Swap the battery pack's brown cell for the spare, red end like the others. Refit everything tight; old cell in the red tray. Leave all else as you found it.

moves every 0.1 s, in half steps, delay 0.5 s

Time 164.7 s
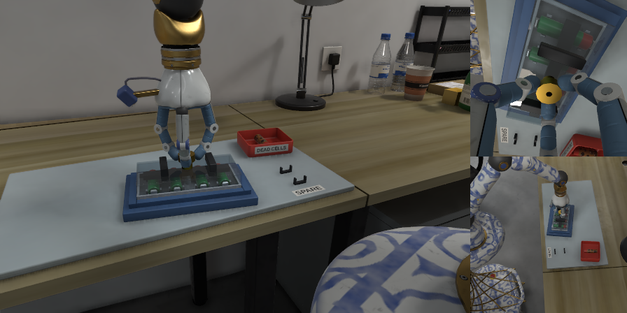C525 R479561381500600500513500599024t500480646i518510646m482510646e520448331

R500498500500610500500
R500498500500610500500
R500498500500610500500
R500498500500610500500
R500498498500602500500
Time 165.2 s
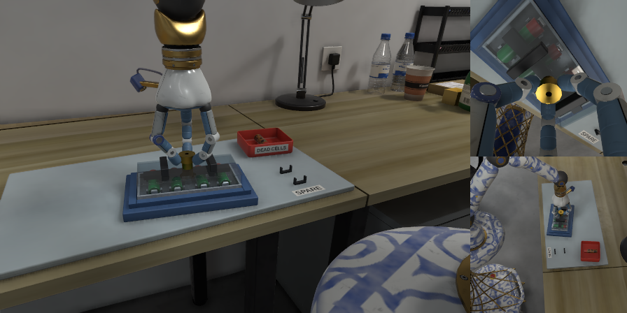C525 R479562381500600500591500541024t500480646i517510646m483509645e514450326

R500498500500566500500
hold
Rt500509496i488493493m511495495
Rt500507497i490494495m508496497
Rt500505497i493495496m506497497
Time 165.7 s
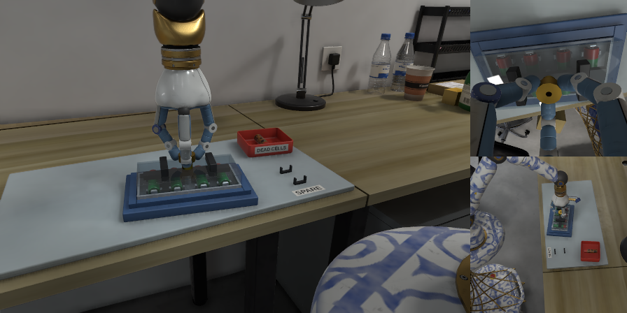C525 R480562381500600500584500446024t500480646i517510646m483509645e507452320

Rt500502499i497498499m502499499
R500498498502496500500t500499500i501500500m500500499
R500498498502482500500t500499500m499500500
R500498500500462500500t500498500i501501500m499501500
R502498500500432500500t500498500i502501500m498501500
R502500500500406500500t500497500i503501500m497502500
R502500500500394498500i503501500m498501500
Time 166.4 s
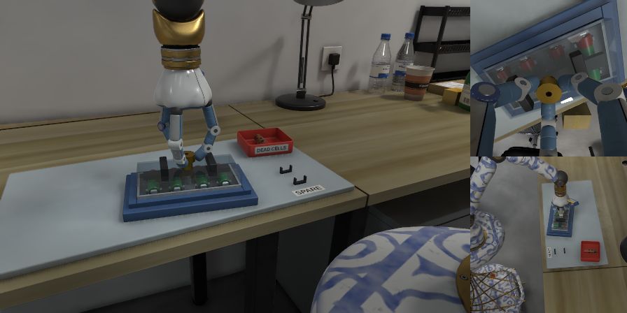C525 R480562381500600500578500438026t500479646i518510646m481510646e507452320

R500500500500390498500t500498500i502501500m498502500
R500498500500390500500t500498500m499501501
R500498500500390500500i501501500m499501501
R500500502500390498500m499501501
R500500500500390498500
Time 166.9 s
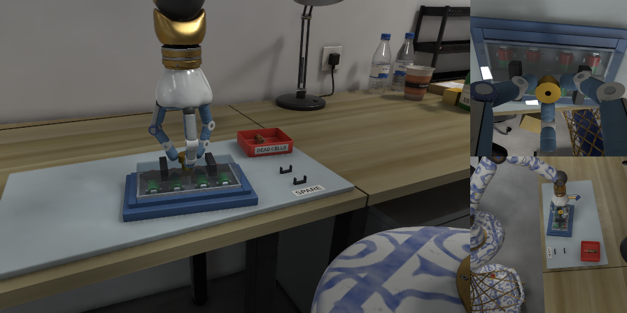C525 R480562381500600500600500500033t500476646i521512646m479511646e511450323

R502498500500390500500
R502498500498390500500
R500500500498390498500
R500500500500390498500
R500500500500390500500
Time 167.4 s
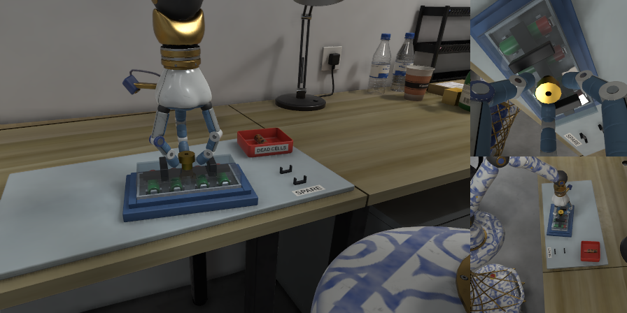C525 R479561381500600500553499585036t500474646i523513647m477513647e517449329

R500500500500398500500
R500500502500434500500
R500500500500474500500
hold
hold
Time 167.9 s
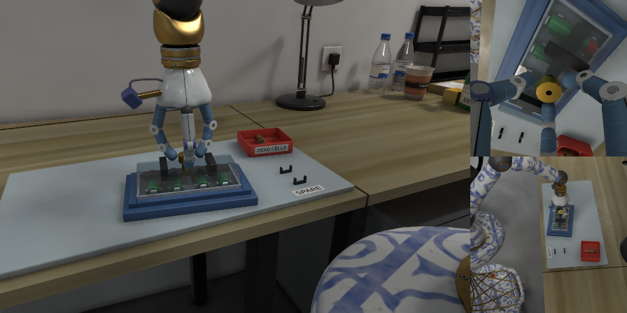C525 R479561381500600500456500590036t500474646i523513647m477513647e523448334

hold
hold
Rt500505500i495497500m505497500
R500498500500506500500t500510500i490495500m510494500
R500498500500520500500t500511500i490494500m511494500
R500500500500536500500t500501500i499499499m502499499
